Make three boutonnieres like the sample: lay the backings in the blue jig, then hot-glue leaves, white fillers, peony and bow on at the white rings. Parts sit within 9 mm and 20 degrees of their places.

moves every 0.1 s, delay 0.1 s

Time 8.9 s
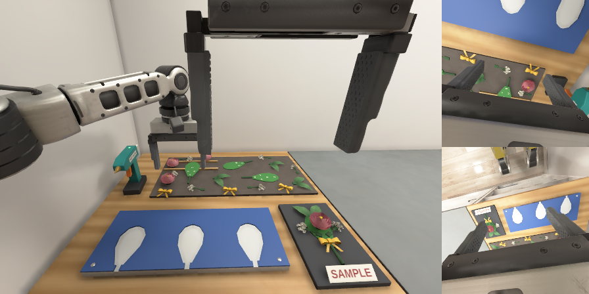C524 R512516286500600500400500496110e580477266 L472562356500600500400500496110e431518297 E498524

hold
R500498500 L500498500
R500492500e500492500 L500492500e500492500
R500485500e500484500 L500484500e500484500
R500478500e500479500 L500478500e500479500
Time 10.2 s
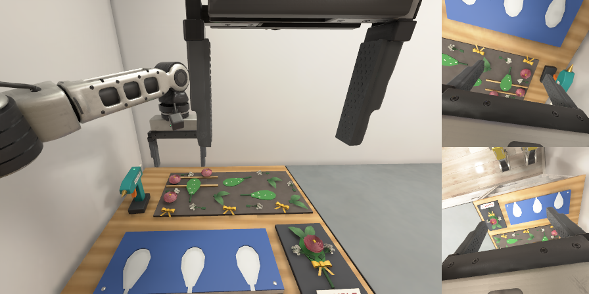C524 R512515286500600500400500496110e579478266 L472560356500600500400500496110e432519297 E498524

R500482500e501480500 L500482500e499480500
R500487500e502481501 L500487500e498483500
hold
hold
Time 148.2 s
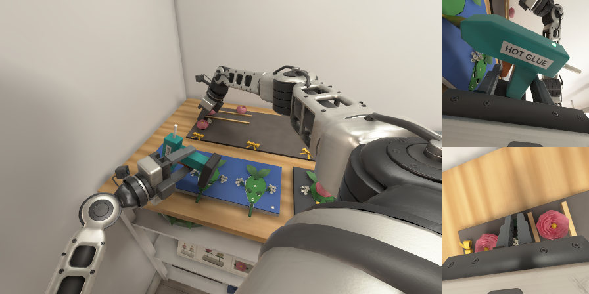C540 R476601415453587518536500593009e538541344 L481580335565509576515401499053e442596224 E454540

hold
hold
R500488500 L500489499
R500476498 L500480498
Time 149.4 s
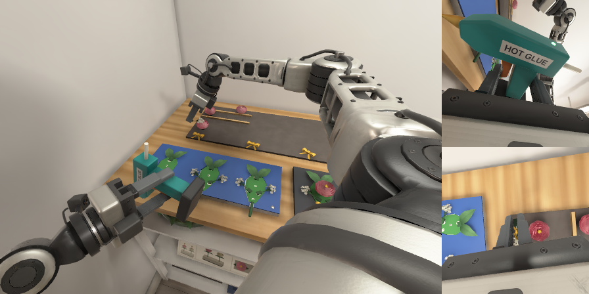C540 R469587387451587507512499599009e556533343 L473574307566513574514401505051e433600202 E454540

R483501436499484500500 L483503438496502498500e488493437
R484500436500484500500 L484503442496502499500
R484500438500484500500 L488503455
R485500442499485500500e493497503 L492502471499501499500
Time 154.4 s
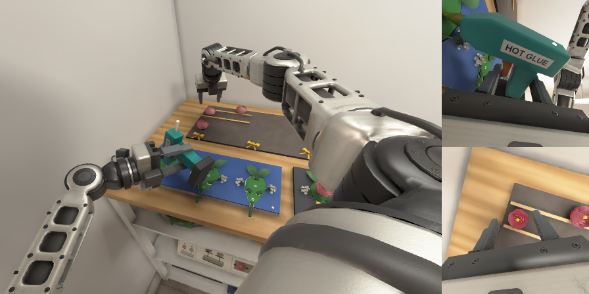C540 R486587428489591541597500525063e532533345 L479580337581518556521402500051e435585235 E454540

hold
L500500500
L500500500500500500497
hold
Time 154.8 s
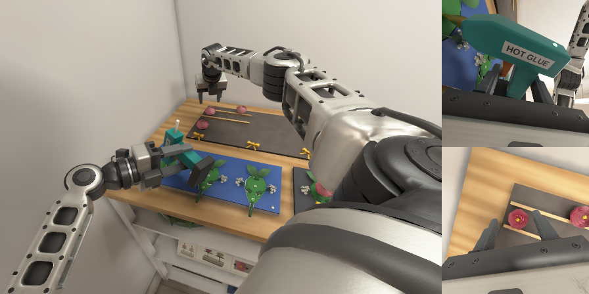C540 R486587428489590541597500525063e532533345 L479580337581518556521402500054e435585235 E454540

L500499500
hold
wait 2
R500504500 L500499500501500500490
R501510501
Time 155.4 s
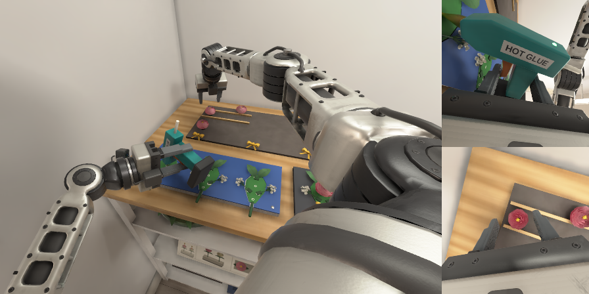C540 R486587428489590541597500526063e532533345 L479580337581518556522402500052e435585235 E454540

R501516502500500499500
R500519501 L500500500500500499500
R500519500
R500516500
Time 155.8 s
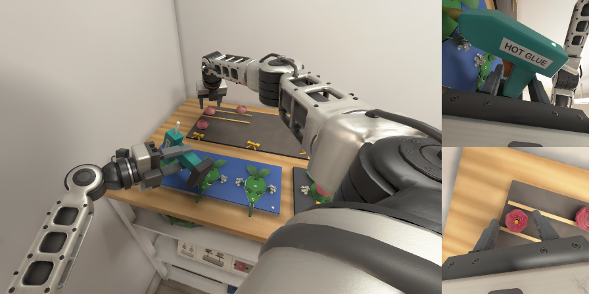C540 R486595428490591541597499526063e530536344 L479580337581517556521402500045e435586235 E454540

R501511500
R500507500
hold
hold
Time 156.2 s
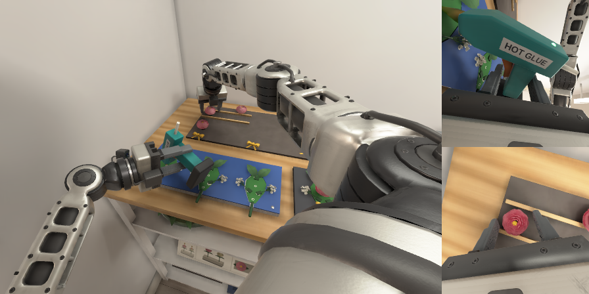C540 R487599428490591541597499525063e529538344 L479580337581517556521402500045e435586235 E454540

hold
R500500500500500500482 L500499500500500500510
L500499500500500500507
hold
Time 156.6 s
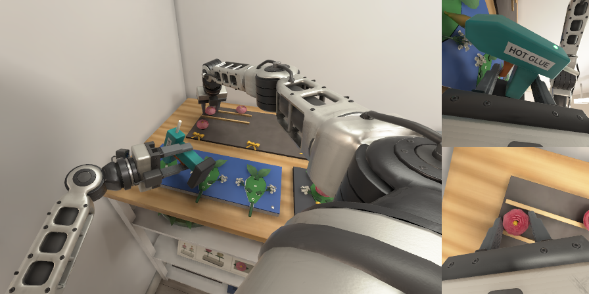C540 R487599428490591541597499525048e529538344 L479580337581517556521402500056e435586235 E454540

hold
R500500500500500500497
hold
hold
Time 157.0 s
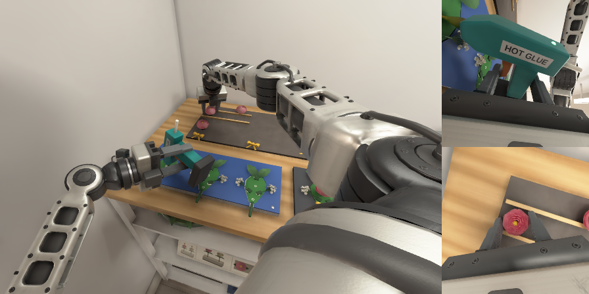C540 R487599428490591541597499525047e529538344 L479580337581517556521402500053e435585235 E454540

R500488500 L500489499
R499476498 L500480498
R496469492500497500500 L498479490501499498500
R492471484500494500500e521481501 L495486479502498496500e497506493
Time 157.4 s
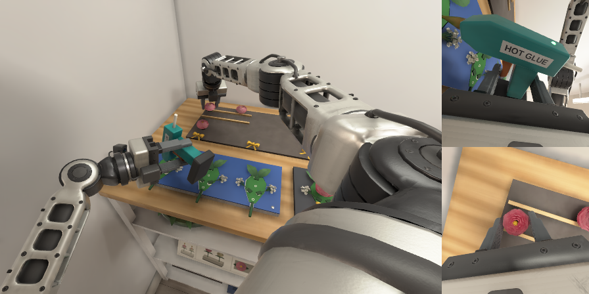C540 R486591427489591541596499527047e532534345 L479574335581516556520402500053e433585235 E454540

R485481470500488500500e529484500 L490493462505496492500e498527460
R479492457499482500500 L487497446507494489500e502537441
R476499448499479500500 L485501437506494488500
R474499445500479500500 L484499436505494489500
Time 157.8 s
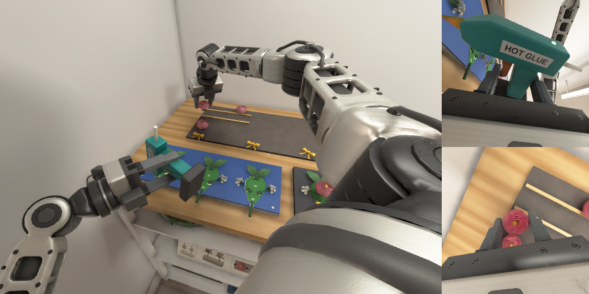C540 R479585414482591538589499545047e541530345 L475572318578503562509401494053e433595220 E454540

R475501443500478500500 L484503435499494495500
R476500442499478501500 L485505435492494502500
R477500441499478501500 L485506436488495506500
R477500440499478500500 L486506440488495506500
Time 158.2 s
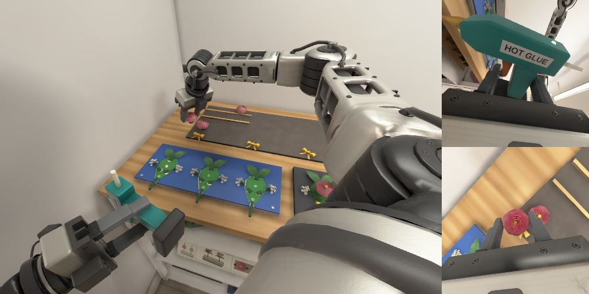C540 R469585389470591530571500570047e551529344 L469574290572504569506400500053e433601190 E454540

R478500439500478500500e503497499 L489505454491497505500
R480500439500478500500e499497500 L493503470494498503500
R482501440499479500500e499497500 L497502486497499502500
R484501444499480500500 L499501495
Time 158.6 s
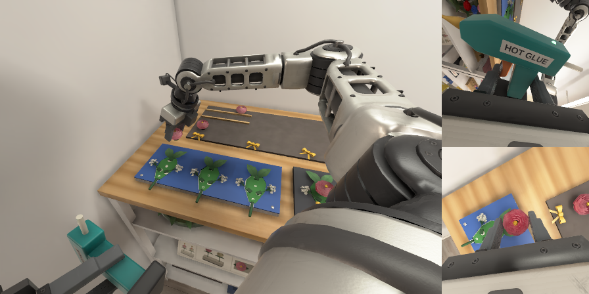C540 R461585363463591520545499589047e553529343 L465576273568517571512401512053e428595169 E454540

R488500457499485500500
R493500472499490500500
R497500486
hold
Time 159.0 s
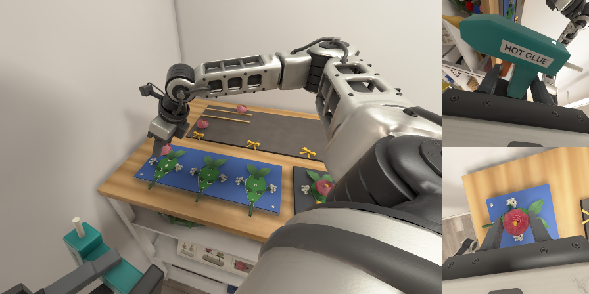C540 R457585347460591511527500596047e551528344 L464575273568518571513402512053e427595167 E454540

R500500500500500500500
hold
R500501501
R500505501
R500510500
R500515500
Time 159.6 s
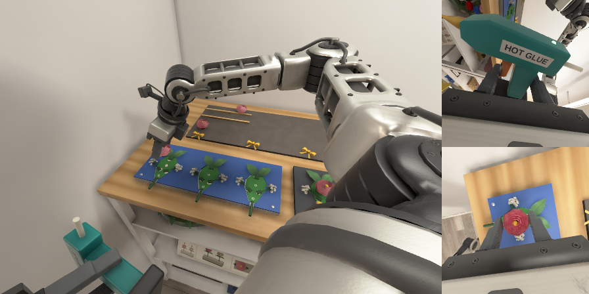C540 R457586347459591511527500596047e551528344 L464575273568518571513402512053e427595168 E454540

R500519501
R500519501
R500516500
R500511499
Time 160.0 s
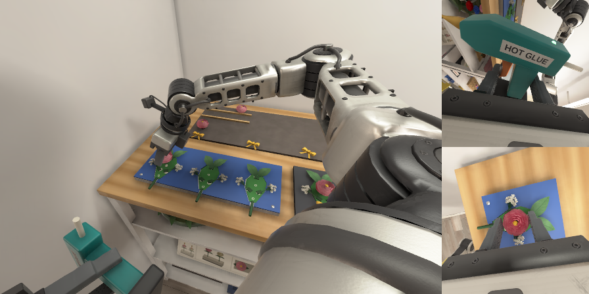C540 R457593347460591511527500596047e550531344 L464575273568518571513402512053e427595168 E454540

R500506500
R500503500
R500503500500500500514
hold
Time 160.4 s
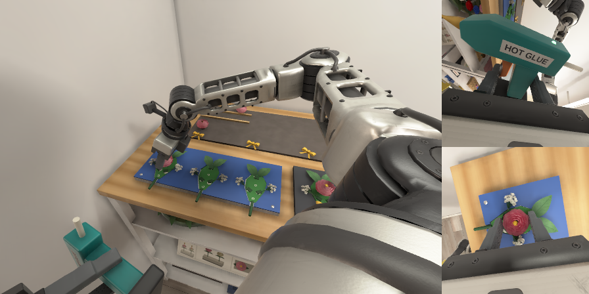C540 R456596347459591511527500596047e550532344 L464575273568517571513402512053e427595168 E454540

hold
L500499500
hold
hold
R505498498500499500500
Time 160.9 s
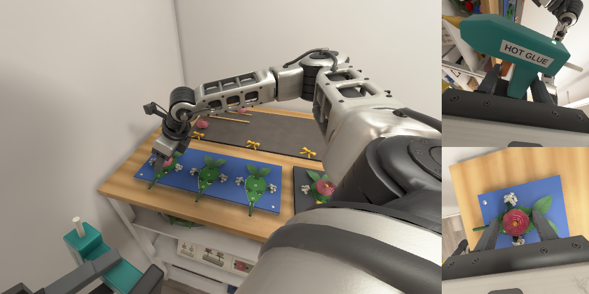C540 R457596347459591511527500596061e550532344 L464575273568518571513402512053e427595168 E454540

R511498496
R515498494500498500500
R517500494500497500500
R516502494500497500500
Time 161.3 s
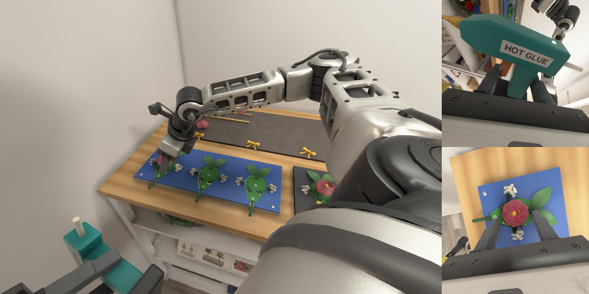C540 R461596345459591510524500597061e554532343 L464575273568517571513402512053e427595168 E454540

R514504494500498500500
R510503496500498500500
R507503498
hold
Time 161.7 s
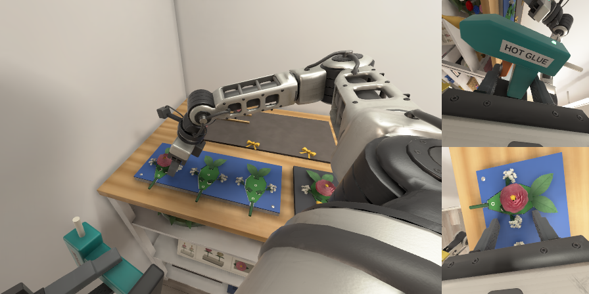C540 R467597343459591509521500598061e560533341 L464575273568517571513402512053e427595168 E454540

hold
hold
R500500500500500500460
R500500500500500500460
R500500500500500500460
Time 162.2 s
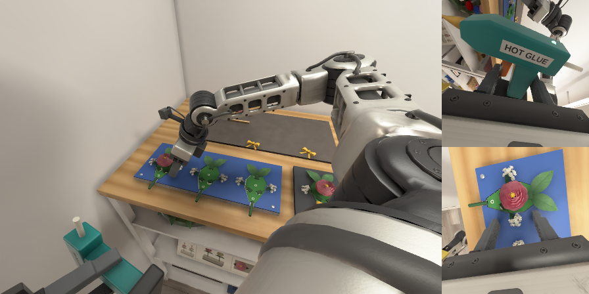C540 R467597343459591509521500598044e561533341 L464575273568517571513402512053e427595168 E454540

R500500500500500500490
hold
hold
hold
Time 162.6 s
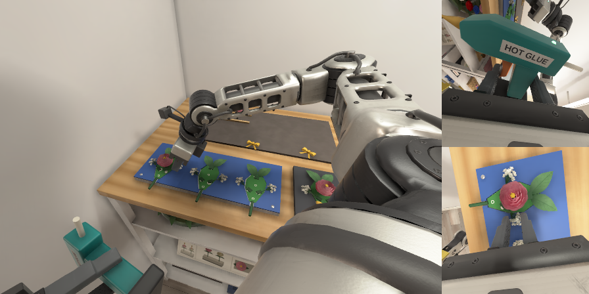C540 R467597343458590509521500598021e561532341 L464575273568517571513402512053e427595168 E454540

hold
R500501499
hold
R500501498500500499500
R501502498501500496500
R501504498501500496500
R500504499
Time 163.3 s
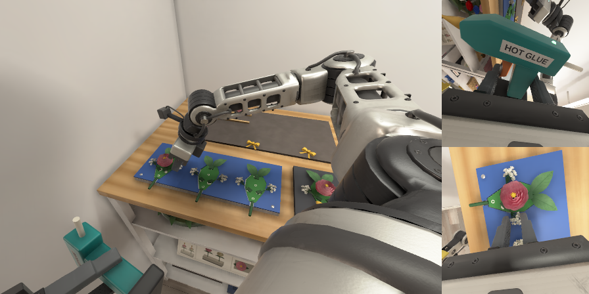C540 R467597343460591510521498598019e560532342 L464575273568518571513402512053e427595168 E454540

hold
hold
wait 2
R500502499499500499514
hold
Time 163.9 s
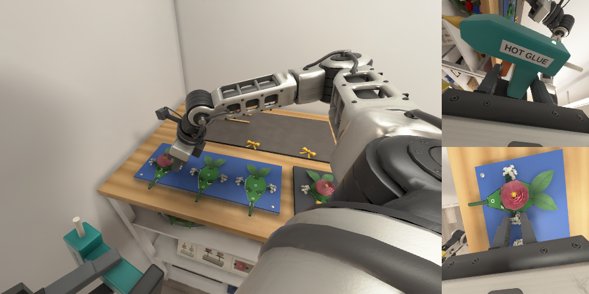C540 R467597343462592511521497598019e559532342 L464575273568518571513402512053e427595168 E454540

R499503502499501502500
R498505504498502504500
R499505503
hold
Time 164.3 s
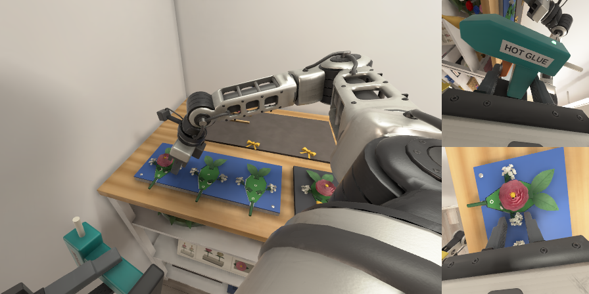C540 R467598343460591510522500597033e559533342 L464575273568518571513402512053e427595168 E454540

hold
hold
R500502500500500500485
hold
hold
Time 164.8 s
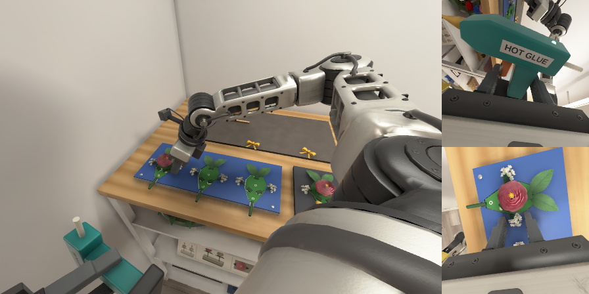C540 R467598344459591510523500597025e560533342 L464575273568518571513402512053e427595168 E454540

hold
R500502500499500500492
Re498496501
R500501499
R501500498
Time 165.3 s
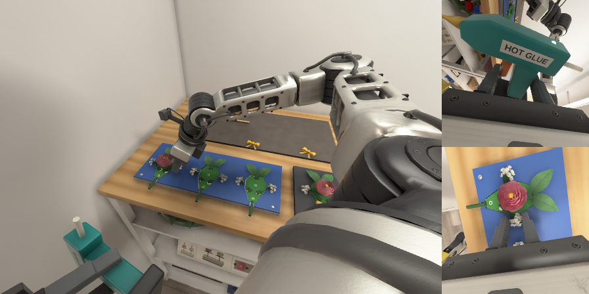C540 R467599344459591509523501597025e559533342 L464575273568518571513402512053e427595168 E454540

R502499497
R502500497
R501501498
R500503499
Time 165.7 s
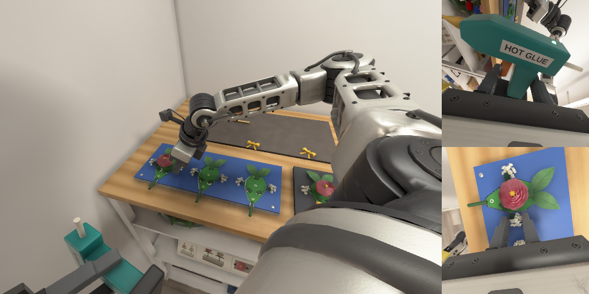C540 R467599343459591509523501597025e560532341 L464575273568518571512402512053e427595167 E454540

R500504500
hold
hold
hold
R500504500500500497506
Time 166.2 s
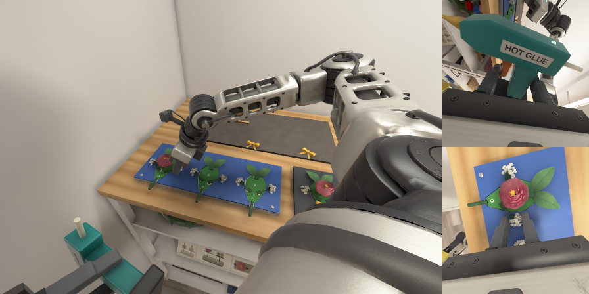C540 R467599343459591509523500597025e560532342 L464575273568517571513402512053e427595168 E454540

R500504500501500496500
hold
hold
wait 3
R501503498
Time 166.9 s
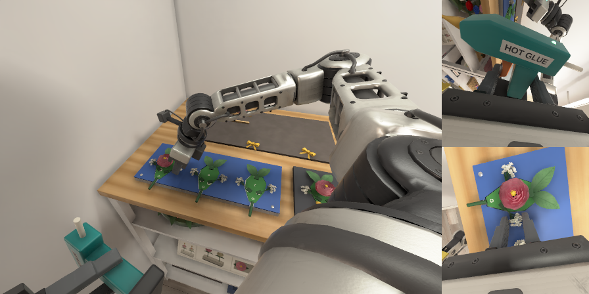C540 R467599343462592510523499597025e559532342 L464575273568517571513402512053e427595168 E454540

R501500497
R501497496
R501492495
R501485496
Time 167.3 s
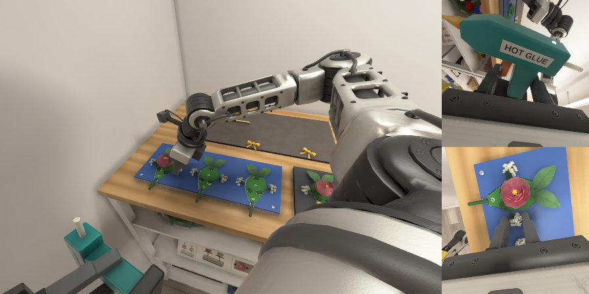C540 R468597341462592510523499597025e559532342 L464575273568518571513402512053e427595167 E454540

R501481499
R500481500
R500483500
R500489500500500499500
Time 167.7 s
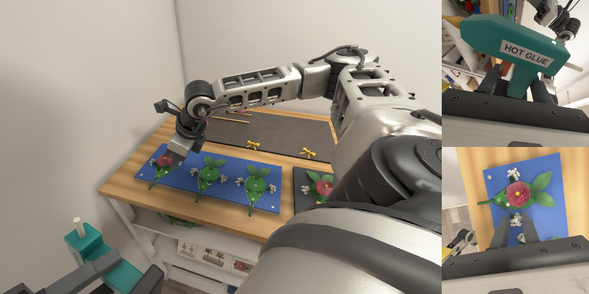C540 R468590341462592510523498597025e560530341 L464575273568517571513402512053e427595167 E454540

hold
R499500500
hold
R501500500 L500498500
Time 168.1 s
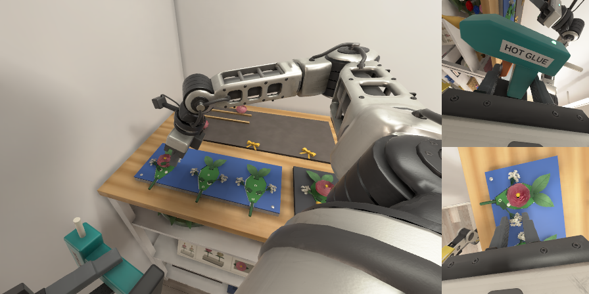C540 R468589341463592510523498597025e560529341 L464575273568518571513402512053e427595167 E454540

R507500498 L500488500
R516500496 L500477502
R531499492 L502469509499501499500
R543499489 L504469520499502499500
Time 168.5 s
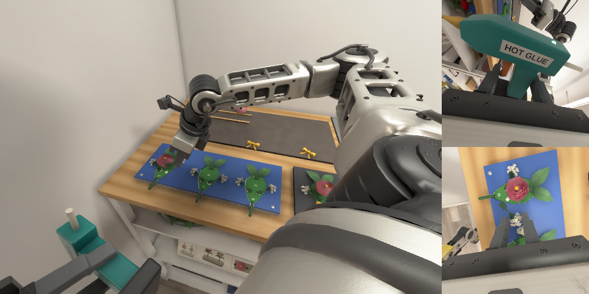C540 R475588339463592510523498597025e567530339 L465567274569518571512402513053e423594173 E454540

R549499488 L508479537499503498500e493502556
R547499488 L511492551498504498500e501502564
R536499490 L513499558497505498500
R523500494 L512500561497505497500
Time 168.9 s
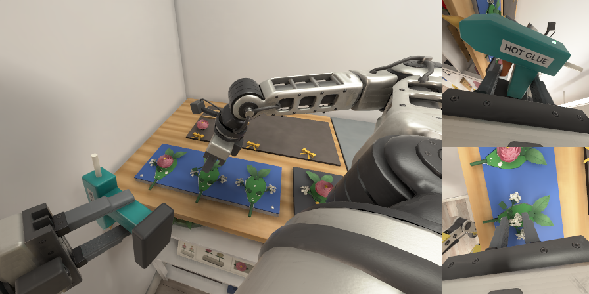C540 R492588335463592510523498597025e583532329 L468562291572518567511402515053e421595192 E454540

R511500497 L512500562498505497500
L512501562498505498500
L513501561498505498500
L512502558498504498500
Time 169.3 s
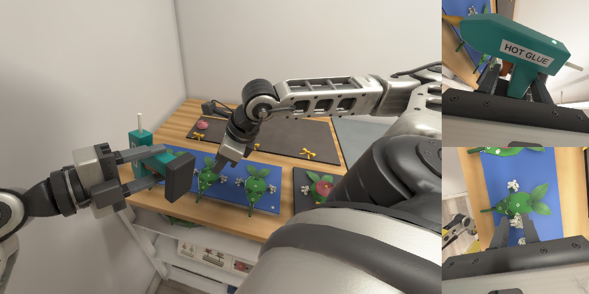C540 R496588334463592510523498597025e589533324 L474563320579518559508402518053e425588225 E454540

L509510546498503498500
R500500500 L506518532499502498500
L502518516
L500512506
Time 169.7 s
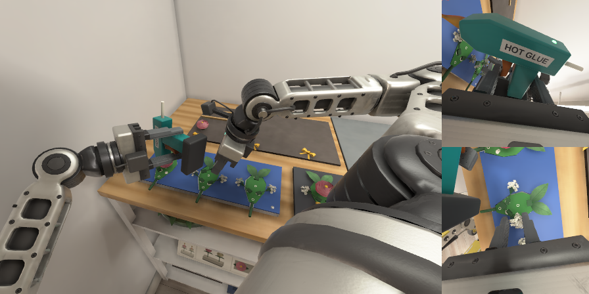C540 R496588334463592510523498597025e589533324 L477567334582517555507402520053e430583235 E454540

L499506500
hold
hold
L500500500499500500500
hold
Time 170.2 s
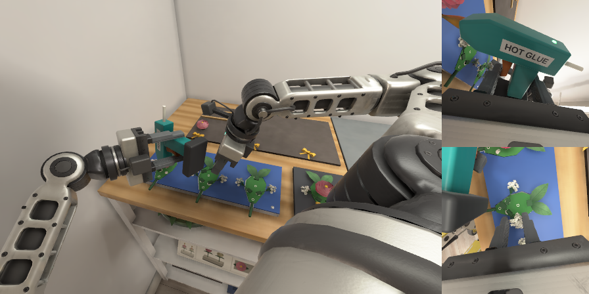C540 R496588334463592510523499597025e589533324 L477570335581517556507402520053e431584236 E454540

hold
L501499500
L502498501
L503498501
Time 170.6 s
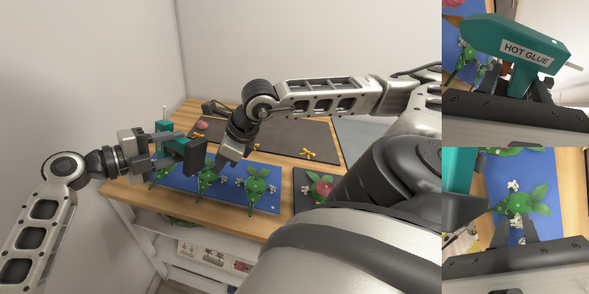C540 R496588334463592510523499597025e589533324 L477570335581517555507402521053e431583236 E454540

hold
hold
hold
L500500500501500500490
hold
